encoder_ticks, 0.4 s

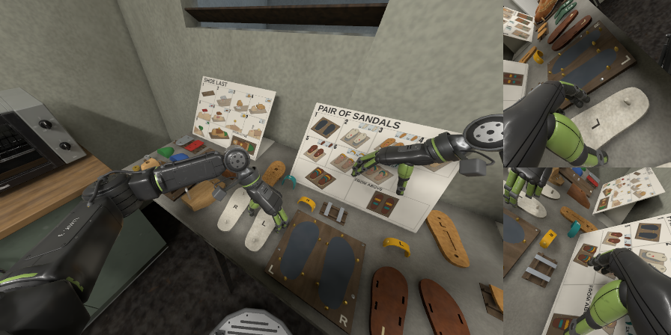R joints 78 75 -66 98 108 -70 -33, 465 -333 1038, 1 1 -100, 57 82 1, 96, tips 15 -12 123, 21 106 124, 4 106 125, -13 107 122, -28 104 102. L joints 71 25 -76 98 101 -72 -50, 383 -15 923, 0 0 -100, 44 90 0, 80, tips 15 1 124, 24 -94 125, 6 -94 125, -10 -40 66, -21 -39 60. Torso joints 424. Base. Head 4 42. Camera 106 4 1399, 73 6 -68, 8 -100 0
2940,2896,1293,3168,3281,1248,1669,96,15,-12,123,21,106,124,4,106,125,-13,107,122,-28,104,102,2850,2338,1182,3163,3192,1226,1484,80,15,1,124,24,-94,125,6,-94,125,-10,-40,66,-21,-39,60,424,0,0,2048,2098,2531

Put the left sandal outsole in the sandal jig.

2940,2896,1293,3168,3281,1248,1669,96,15,-12,123,21,106,124,4,106,125,-13,107,122,-28,104,102,2841,2338,1178,3161,3185,1232,1477,54,15,-13,124,24,-81,125,6,-81,125,-10,-40,67,-20,-39,60,424,0,0,2048,2098,2531
